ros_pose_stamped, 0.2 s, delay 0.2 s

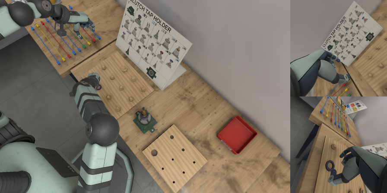R 452 217 47, -1 1 -100, 67 74 0, 29, tips 13 11 90, 13 68 91, 5 37 63, -8 34 56. L 566 286 283, 0 -1 -100, -98 19 0, 31, tips 13 -9 104, 13 -70 105, 6 -36 62, -8 -34 56. Base. Camera 325 -253 847, 28 26 -93, 63 -77 -3
right_pose: {position: {x: 0.4522, y: 0.2170, z: 0.0468}, orientation: {x: -0.362, y: -0.932, z: -0.002, w: 0.003}}
right_gripper: {position: 0.0285}
right_thumb: {thumb_x: 0.0129, thumb_y: 0.0113, thumb_z: 0.0904}
right_index: {index_x: 0.0129, index_y: 0.0680, index_z: 0.0912}
right_middle: {middle_x: 0.0054, middle_y: 0.0368, middle_z: 0.0626}
right_ring: {ring_x: -0.0082, ring_y: 0.0338, ring_z: 0.0555}
left_pose: {position: {x: 0.5663, y: 0.2863, z: 0.2832}, orientation: {x: 0.636, y: -0.772, z: 0.002, w: 0.005}}
left_gripper: {position: 0.0314}
left_thumb: {thumb_x: 0.0128, thumb_y: -0.0089, thumb_z: 0.1044}
left_index: {index_x: 0.0127, index_y: -0.0696, index_z: 0.1052}
left_middle: {middle_x: 0.0056, middle_y: -0.0364, middle_z: 0.0620}
left_ring: {ring_x: -0.0082, ring_y: -0.0340, ring_z: 0.0555}
base: {forward: 0.0000, left: 0.0000, turn_left: 0.000}

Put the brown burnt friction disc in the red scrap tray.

right_pose: {position: {x: 0.4548, y: 0.2165, z: 0.0336}, orientation: {x: -0.362, y: -0.932, z: -0.002, w: 0.004}}
right_gripper: {position: 0.0286}
right_thumb: {thumb_x: 0.0128, thumb_y: 0.0115, thumb_z: 0.0899}
right_index: {index_x: 0.0126, index_y: 0.0681, index_z: 0.0912}
right_middle: {middle_x: 0.0054, middle_y: 0.0368, middle_z: 0.0628}
right_ring: {ring_x: -0.0082, ring_y: 0.0338, ring_z: 0.0561}
left_pose: {position: {x: 0.5665, y: 0.2858, z: 0.2831}, orientation: {x: 0.636, y: -0.772, z: 0.002, w: 0.005}}
left_gripper: {position: 0.0312}
left_thumb: {thumb_x: 0.0126, thumb_y: -0.0091, thumb_z: 0.1044}
left_index: {index_x: 0.0130, index_y: -0.0697, index_z: 0.1052}
left_middle: {middle_x: 0.0056, middle_y: -0.0364, middle_z: 0.0621}
left_ring: {ring_x: -0.0082, ring_y: -0.0340, ring_z: 0.0556}
base: {forward: -0.0001, left: 0.0002, turn_left: 0.000}
